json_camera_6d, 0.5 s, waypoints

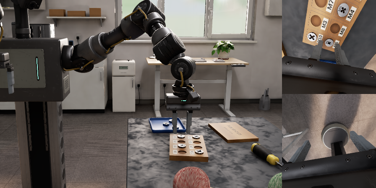R -485 -14 1029, 0 98 22, -100 0 -3, 110. L 136 120 1059, 0 98 22, -100 0 -3, 34. Camera 1243, 0 -98 -22
{"right": {"position": [-0.485, -0.014, 1.029], "rotation": [0.034, 0.221, -0.975, -0.999, 0.004, -0.034], "gripper": 0.110}, "left": {"position": [0.136, 0.120, 1.059], "rotation": [0.034, 0.221, -0.975, -0.999, 0.003, -0.034], "gripper": 0.034}}

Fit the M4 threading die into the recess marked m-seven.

{"right": {"position": [-0.485, -0.013, 1.029], "rotation": [0.034, 0.221, -0.975, -0.999, 0.004, -0.034], "gripper": 0.110}, "left": {"position": [0.136, 0.134, 1.062], "rotation": [0.034, 0.221, -0.975, -0.999, 0.004, -0.034], "gripper": 0.034}}
